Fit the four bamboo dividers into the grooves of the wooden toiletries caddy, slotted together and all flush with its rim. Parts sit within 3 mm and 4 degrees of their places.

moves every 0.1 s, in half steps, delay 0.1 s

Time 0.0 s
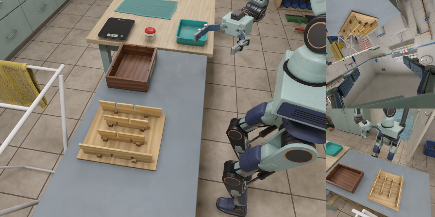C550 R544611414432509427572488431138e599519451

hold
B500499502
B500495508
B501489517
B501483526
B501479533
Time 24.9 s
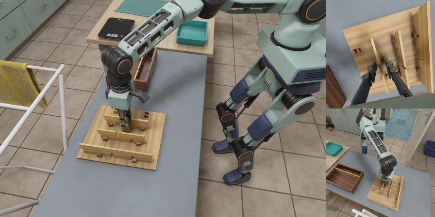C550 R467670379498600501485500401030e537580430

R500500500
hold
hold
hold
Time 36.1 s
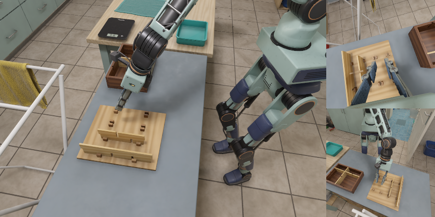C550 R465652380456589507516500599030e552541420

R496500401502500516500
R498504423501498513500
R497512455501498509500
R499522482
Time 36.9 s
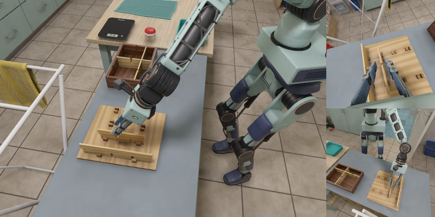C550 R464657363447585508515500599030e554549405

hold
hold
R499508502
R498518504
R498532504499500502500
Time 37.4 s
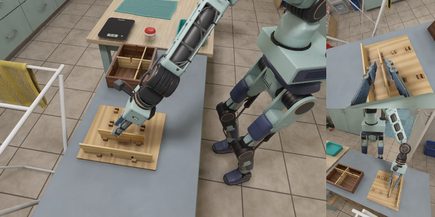C550 R464658363447585508515500599030e554549405

R499542502
R500544500
R500538500e492526494
R500526500e493518497
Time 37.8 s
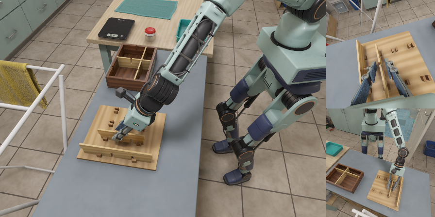C550 R463667363447584508515500599030e553553402

R500514500e496510498
hold
hold
R500500500
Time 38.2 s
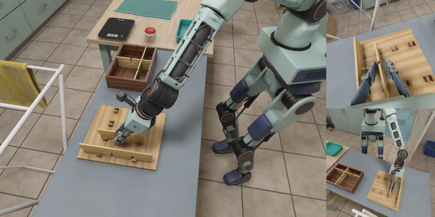C550 R463670363447584508515500599030e552556402

hold
R500500500500500500470
hold
hold
hold
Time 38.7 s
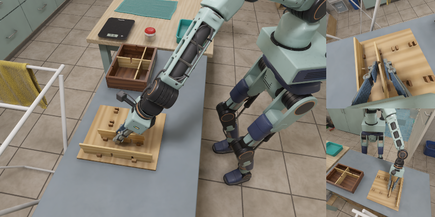C550 R463670363447584508515501599016e552556402

hold
hold
hold
R500492500
R500480500
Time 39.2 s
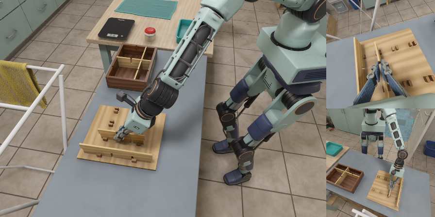C550 R463670363447584508515501599005e552556402

R500454500
R502432501
R501420507
R499424517
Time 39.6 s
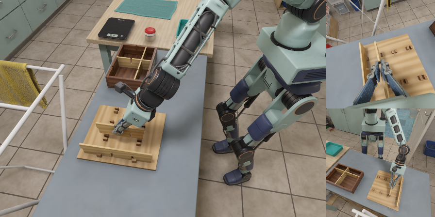C550 R464656364446584508515501599005e554547405

R498448545
R499470574
R498488601e504458558
R498496618e502460562
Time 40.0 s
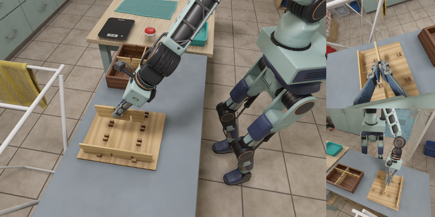C550 R464648379446584508515500599005e556537415

R500500624e505464559
R501500624e506468557
R501500626503502499500e506474557
R499500626
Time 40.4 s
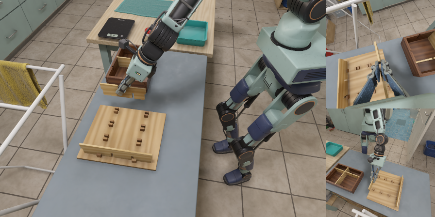C550 R464648406447584508515500599005e558530427

R499500626
R499498626
R500500624
R499500619
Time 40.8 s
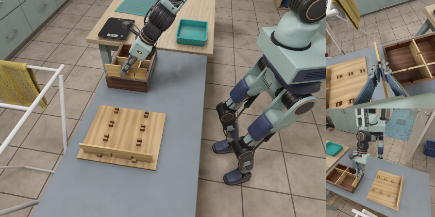C550 R464648430447584509516500599005e559527436

R500500598
R501504574
R502514542499500497500
R502524516500500496500e489516530
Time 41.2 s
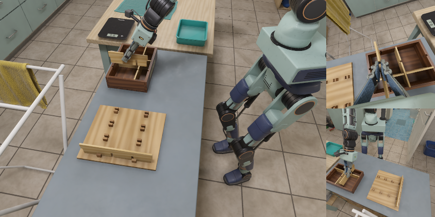C550 R464650449448585508515500599005e559526450

R500524504e488516512
R499516502e491510496
Re496504494
hold
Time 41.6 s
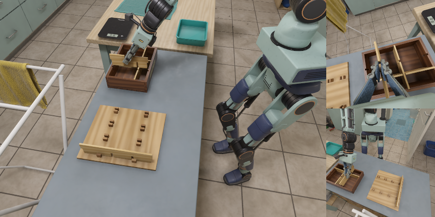C550 R464654450449585508516500599005e557529451

R500500500
hold
hold
R501502498
R501504498501502503500
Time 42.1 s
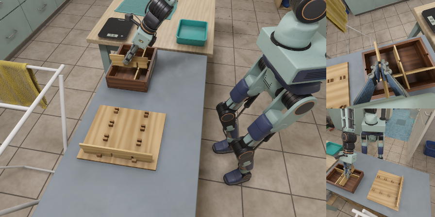C550 R464654450449585508516500599005e557529451

R502508496
R502508496501500503500
R502510501
R500510500
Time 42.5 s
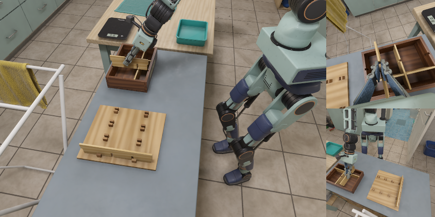C550 R465656450447585509516500599005e557529444

R500510500
R498510499
R500510500
R499510502
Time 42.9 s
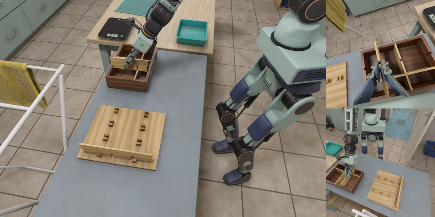C550 R465658450447585509516500599005e556530442

R500512500
R500512500
R498510499
R500510500
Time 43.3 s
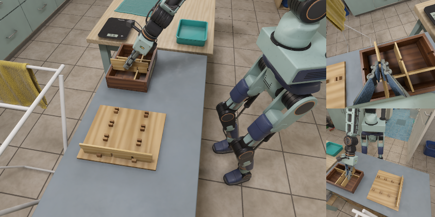C550 R465660450448585509516500599005e554532437

R499510502
R498510499
R498510499
R500510500
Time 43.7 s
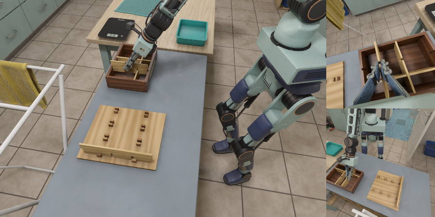C550 R465663450448585509516500599005e553534432

R500510500
R500510500
R500514500
R497518501
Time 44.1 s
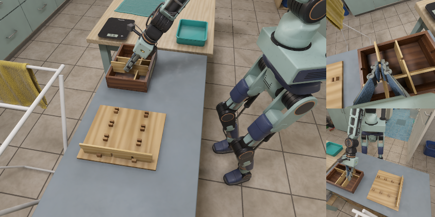C550 R465664450447584509516500599005e553536428

R497500501
hold
hold
hold
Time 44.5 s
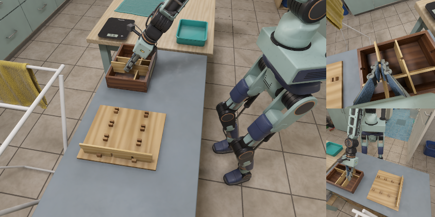C550 R465664450448585509516500599005e553536431

hold
hold
hold
R500494500
R498492499
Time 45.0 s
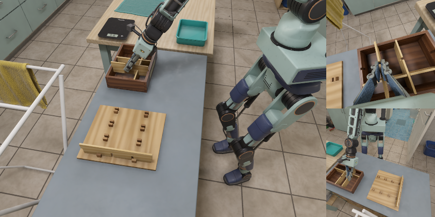C550 R465664450448585509516500599005e553535431

R499494497
R502500496502498501500
R501504498
R499508497
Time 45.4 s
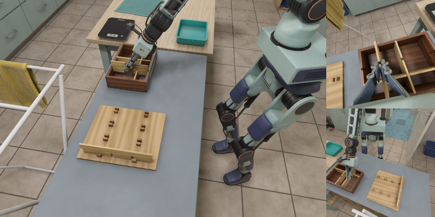C550 R465663449447584509515499599005e553535428

R499510502
R500512500
R499512497
R498514499
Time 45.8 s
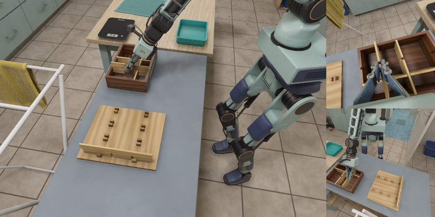C550 R465665449447584509516499599005e553537425

R498502499
hold
hold
hold
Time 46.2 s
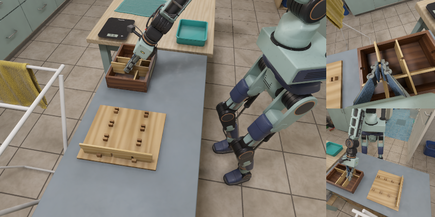C550 R465665449447584509516499599005e553537426

hold
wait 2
R498498499
R498496499
R500496500499500497500
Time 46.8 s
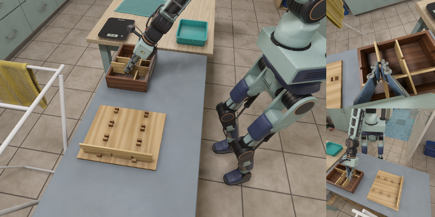C550 R465665449447585509516499599005e553537427

R497496501
R497498503
R497504501
R497510501
